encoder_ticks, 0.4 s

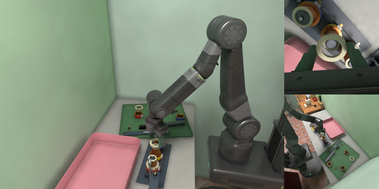R joints -22 26 107 0 47 -26, 430 81 138, 0 0 -100, -75 67 0, 59. Torso joints 431. Base. Camera 313 818 795, 21 -86 -48, -97 -22 -3
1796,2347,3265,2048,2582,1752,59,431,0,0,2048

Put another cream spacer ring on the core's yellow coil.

1795,2363,3271,2051,2559,1751,49,431,0,0,2048
